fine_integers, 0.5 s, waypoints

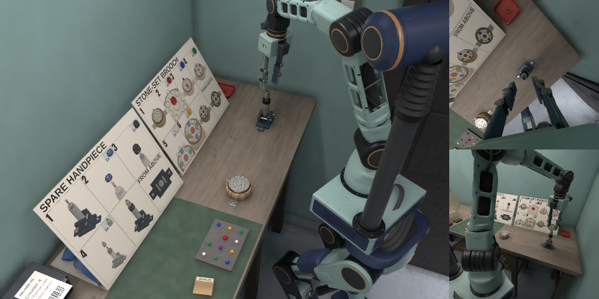R 476 -21 1044, 5 2 -100, -6 -100 -2, 43. Camera -383 925 1914, 55 -47 -69, -66 -76 0
47638,-2144,104419,-31168,974,-813,4271

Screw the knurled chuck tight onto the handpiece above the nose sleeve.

42598,-2143,106881,-29364,-3017,-4060,5043
